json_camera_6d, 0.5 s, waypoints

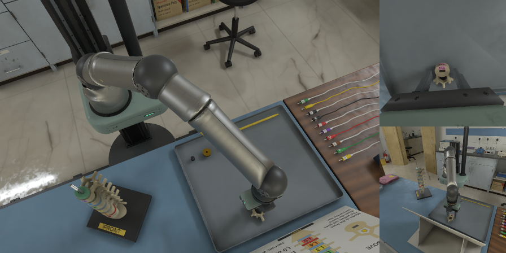R 207 237 846, 6 48 88, 92 -36 13, 53. Base. Camera 904, -7 -48 -87
{"arm": {"position": [0.207, 0.237, 0.846], "rotation": [-0.376, -0.801, 0.466, 0.925, -0.359, 0.128], "gripper": 0.053}, "base": [0.000, 0.000, 0.000]}

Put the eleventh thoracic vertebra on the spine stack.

{"arm": {"position": [0.206, 0.239, 0.849], "rotation": [-0.375, -0.800, 0.468, 0.925, -0.359, 0.127], "gripper": 0.013}, "base": [0.000, 0.000, 0.000]}
